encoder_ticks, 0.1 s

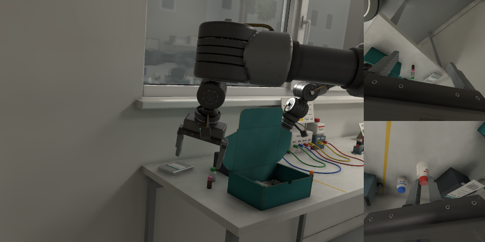R joints 96 47 -120 97 -42 -10 114, 607 -327 898, 38 16 -91, -39 92 0, 18. L joints 94 44 -96 105 -69 -6 82, 571 256 978, 26 -19 -95, 91 39 17, 110. Torso joints 761. Base. Camera 57 988 1248, 61 -77 -18, -77 -63 7
3142,2584,680,3155,1573,1940,3350,18,3119,2551,953,3240,1266,1985,2979,110,761,0,0,2048

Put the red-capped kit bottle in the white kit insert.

3218,2585,698,3194,1501,1973,3393,13,3119,2551,952,3240,1267,1984,2979,110,762,0,0,2048
